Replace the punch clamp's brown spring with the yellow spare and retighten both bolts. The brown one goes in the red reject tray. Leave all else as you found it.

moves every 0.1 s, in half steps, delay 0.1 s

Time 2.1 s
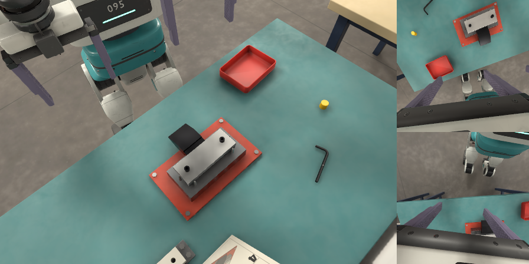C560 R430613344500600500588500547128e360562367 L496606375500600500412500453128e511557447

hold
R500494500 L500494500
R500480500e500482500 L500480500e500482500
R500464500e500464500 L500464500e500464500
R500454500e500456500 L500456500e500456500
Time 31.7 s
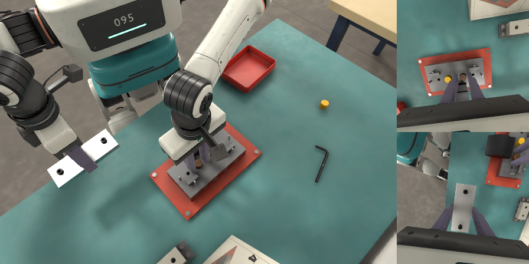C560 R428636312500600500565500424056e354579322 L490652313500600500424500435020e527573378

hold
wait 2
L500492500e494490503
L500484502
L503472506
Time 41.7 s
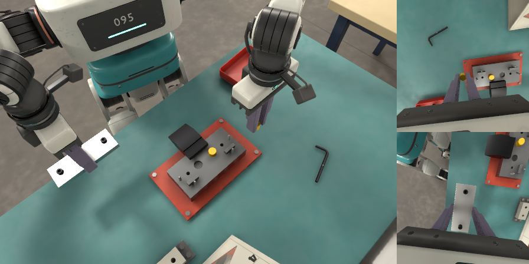C560 R428636312500600500565500424056e354579322 L522639330500600500424500435019e551574401

L404500452
L407502453e435492440
L411508455
L420514459
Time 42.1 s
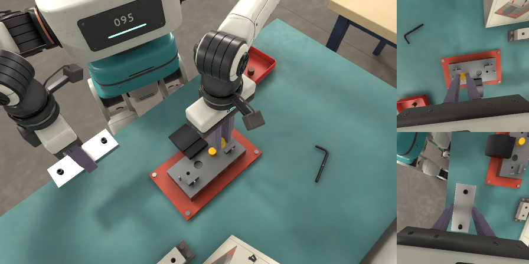C560 R428636312500600500565500424056e354579322 L501640319500600501424501435019e538572387

L442518471
L465516484
L484510493
hold
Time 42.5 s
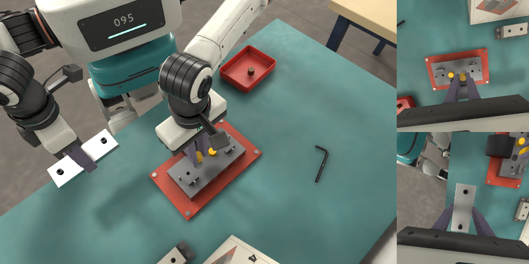C560 R428636312500600500565500424056e354579322 L490643314500600500424500435019e528574379

hold
hold
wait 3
L500506500
L500514500
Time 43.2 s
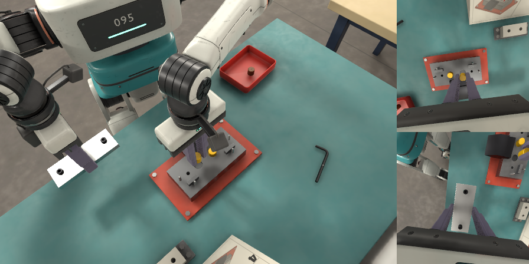C560 R428636312500600500565500424056e354579322 L490643313500600500424500435019e528574378

L500524500
L502528500
L502528500
L500522500
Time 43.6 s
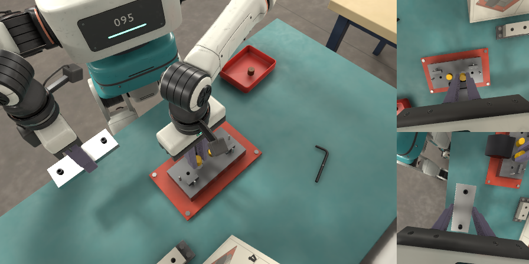C560 R428636312500600500565500424056e354579322 L490648313500600500424500435019e529576378

L500514500
L500510500
hold
hold
